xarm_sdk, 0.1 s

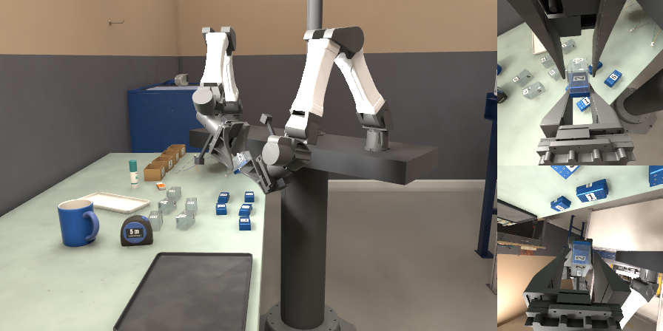R 403 51 136, 5 86 -51, -100 2 -7, 52. L 402 86 132, 3 -84 -54, -100 0 -5, 29. Camera 1265 873 428, -72 -65 -24, -67 74 -2
right.set_servo_cartesian([402.7, 51.3, 135.7, -172.6, 58.7, -84.8])
right.set_gripper_position(591)
left.set_servo_cartesian([401.8, 85.6, 132.3, -174.9, -57.2, -94.3])
left.set_gripper_position(329)

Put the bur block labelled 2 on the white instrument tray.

right.set_servo_cartesian([403.2, 51.8, 127.0, -173.2, 58.5, -85.2])
left.set_servo_cartesian([401.8, 85.6, 132.4, -174.9, -57.2, -94.3])
left.set_gripper_position(216)
